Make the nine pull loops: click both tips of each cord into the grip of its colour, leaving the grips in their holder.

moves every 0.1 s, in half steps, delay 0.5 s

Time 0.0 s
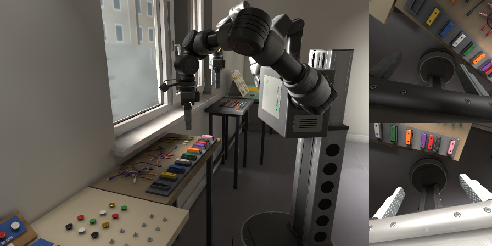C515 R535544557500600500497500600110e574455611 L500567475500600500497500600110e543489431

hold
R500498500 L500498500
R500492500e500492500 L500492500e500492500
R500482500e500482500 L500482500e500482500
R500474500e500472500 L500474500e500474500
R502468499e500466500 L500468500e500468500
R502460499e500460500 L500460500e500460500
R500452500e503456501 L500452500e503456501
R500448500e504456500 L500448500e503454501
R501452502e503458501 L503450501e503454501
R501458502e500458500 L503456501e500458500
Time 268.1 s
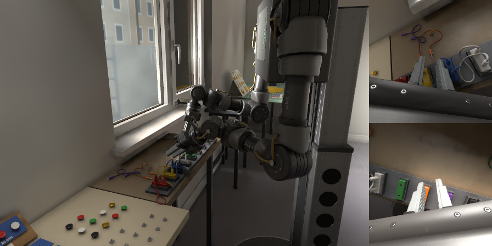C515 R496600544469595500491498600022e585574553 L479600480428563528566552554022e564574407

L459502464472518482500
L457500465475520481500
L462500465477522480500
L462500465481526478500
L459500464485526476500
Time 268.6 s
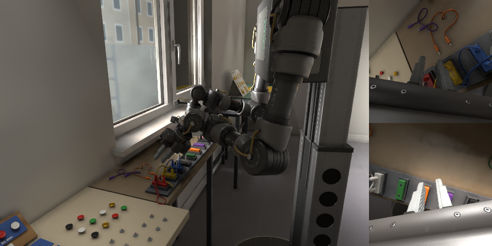C515 R496600544469595500491498600022e585574553 L469601471438578514577557528022e548571408

L462502467487526477500
L465500468489524481500
L476500478493518486500
L485498487496512491500
hold
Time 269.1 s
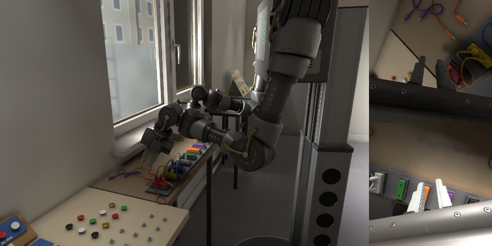C515 R496600544469595500491498600022e585574553 L458601461458590509591543500022e546571420

hold
L500500500
hold
hold
hold
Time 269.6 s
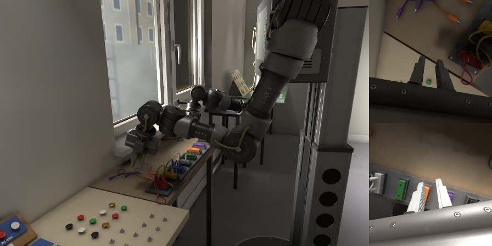C515 R496600544469595500491498600022e585574553 L452601456470595509594531483022e540568427

B502500495
B506500480
R501500502 B512500462
L498502505 B516499451
R498504505 L496502506499500498500 B516499451
R499502503 B513500461
B507500479
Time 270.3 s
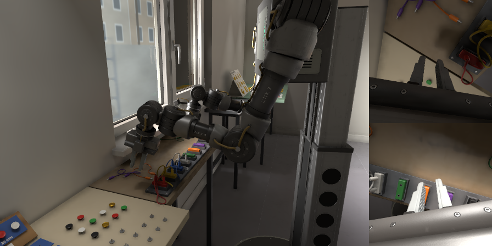C515 R497600545469595500492498600022e586574553 L452601458470595509593531483022e537569428

R502496495 L504498494
hold
L503498496
hold
hold
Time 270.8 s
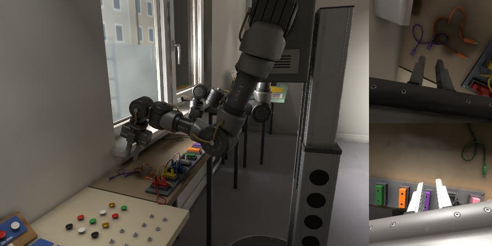C515 R501601563470595504508498600022e591574556 L442602484472595513590531468022e523568440

hold
hold
L494512496496498495504
L483530497490496489500
L471550494484492481500
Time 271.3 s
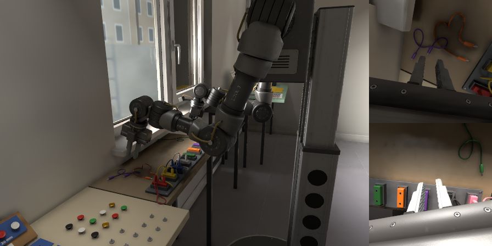C515 R501600562470595505508498600022e591574556 L443601484472595514590531468022e524568440

L463562491482490475500
L466564489480490476500
L475556494482492484500
L487544495486496493500
L497532499488498499500
